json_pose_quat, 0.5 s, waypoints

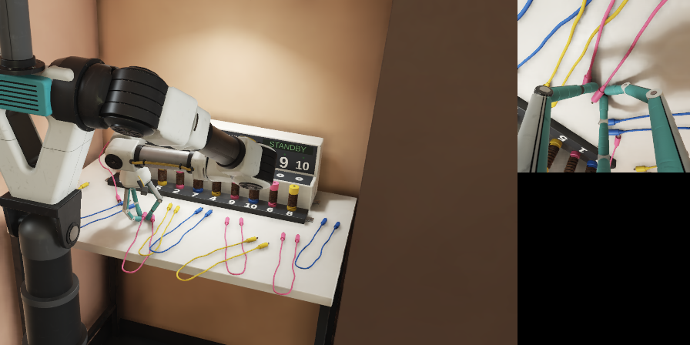R 444 -14 10, 27 1 -96, -22 97 -5, 13, tips 0 -17 198, 6 5 196, -12 7 200. Base. Camera -886 -646 864, 88 19 -43, 25 -97 8
{"arm": {"position": [0.444, -0.014, 0.010], "rotation": [0.134, -0.114, 0.984, -0.008], "gripper": 0.013, "thumb": [0.000, -0.017, 0.198], "index": [0.006, 0.005, 0.196], "middle": [-0.012, 0.007, 0.200]}, "base": [0.000, 0.000, 0.000]}

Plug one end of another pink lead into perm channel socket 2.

{"arm": {"position": [0.444, -0.013, -0.004], "rotation": [0.130, -0.115, 0.985, -0.004], "gripper": 0.024, "thumb": [0.000, 0.009, 0.188], "index": [-0.022, -0.013, 0.181], "middle": [0.023, -0.013, 0.181]}}
